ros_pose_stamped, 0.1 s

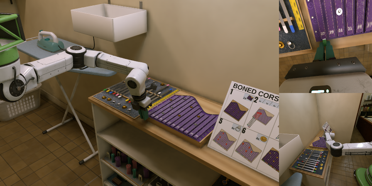R 709 -402 43, 21 -9 -97, -37 -93 0, 10. Base. Camera -269 -798 752, 81 34 -48, 38 -93 -3
pose: {position: {x: 0.7088, y: -0.4020, z: 0.0427}, orientation: {x: 0.976, y: -0.186, z: 0.111, w: 0.023}}
gripper: {position: 0.0098}
base: {forward: 0.0000, left: 0.0000, turn_left: 0.000}

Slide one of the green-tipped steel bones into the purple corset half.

pose: {position: {x: 0.7088, y: -0.4024, z: 0.0422}, orientation: {x: 0.976, y: -0.186, z: 0.112, w: 0.019}}
gripper: {position: 0.0198}
